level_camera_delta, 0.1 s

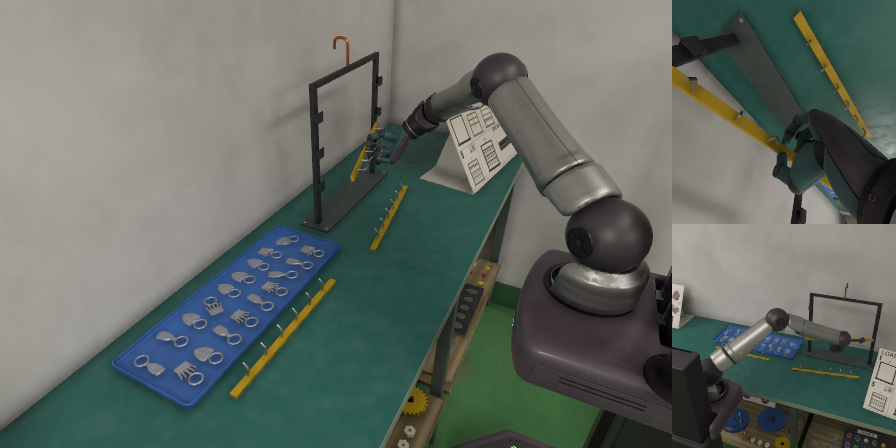R 75 539 1245, -99 10 14, 10 100 -2, 3, tips 18 34 107, 20 60 108, 7 45 63, -10 43 55, -22 42 51. Base. Camera 1496, -1 54 84, 100 1 0

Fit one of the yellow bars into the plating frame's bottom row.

R496499502499502500497t503518489i501485490m500500499r500500500l501499501 B500500500
